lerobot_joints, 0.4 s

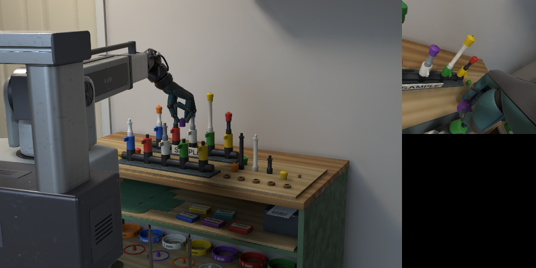R joints -4 91 130 -33 -73 64, 734 -37 1021, 0 -1 -100, 57 -82 1, 16, tips 15 32 121, 24 62 123, 5 62 123, -8 29 65, -17 31 57. Torso joints 711. Base. Camera -927 -699 1384, 92 33 -23, 33 -94 -1
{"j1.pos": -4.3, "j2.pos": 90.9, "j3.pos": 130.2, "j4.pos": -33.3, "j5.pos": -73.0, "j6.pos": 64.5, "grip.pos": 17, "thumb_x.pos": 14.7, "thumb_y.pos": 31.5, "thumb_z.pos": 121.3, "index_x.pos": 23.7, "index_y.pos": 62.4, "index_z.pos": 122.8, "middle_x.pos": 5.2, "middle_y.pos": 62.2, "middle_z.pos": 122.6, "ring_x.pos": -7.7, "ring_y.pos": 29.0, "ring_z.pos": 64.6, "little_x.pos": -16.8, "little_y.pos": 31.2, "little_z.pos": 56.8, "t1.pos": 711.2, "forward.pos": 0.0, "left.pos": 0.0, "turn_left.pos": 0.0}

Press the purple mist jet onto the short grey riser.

{"j1.pos": -9.0, "j2.pos": 93.2, "j3.pos": 105.1, "j4.pos": -32.6, "j5.pos": -74.8, "j6.pos": 62.7, "grip.pos": 1, "thumb_x.pos": 18.8, "thumb_y.pos": 61.1, "thumb_z.pos": 107.3, "index_x.pos": 20.9, "index_y.pos": 45.4, "index_z.pos": 117.8, "middle_x.pos": 5.1, "middle_y.pos": 46.6, "middle_z.pos": 115.4, "ring_x.pos": -7.9, "ring_y.pos": 29.2, "ring_z.pos": 63.3, "little_x.pos": -16.0, "little_y.pos": 30.4, "little_z.pos": 57.9, "t1.pos": 711.1, "forward.pos": 0.2, "left.pos": 0.1, "turn_left.pos": 0.0}
